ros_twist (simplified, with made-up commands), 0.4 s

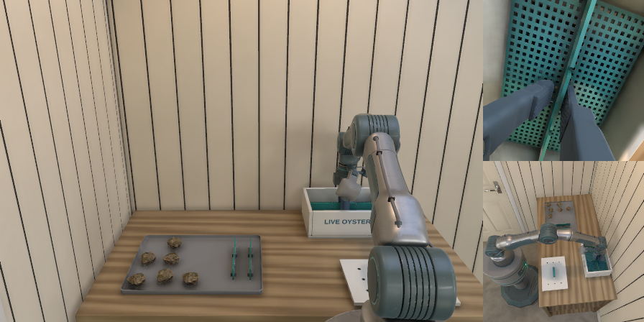R 736 203 66, 0 0 -100, -94 -35 0, 16. Base. Camera -646 42 755, 87 35 -35, 37 -93 -2

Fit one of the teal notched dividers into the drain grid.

twist: {linear: {x: -0.014, y: 0.008, z: 0.129}, angular: {x: 0.00, y: -0.01, z: -0.03}}
gripper: {position: 0.016}
cmd_vel: {linear: {x: 0.000, y: 0.000}, angular: {z: 0.000}}
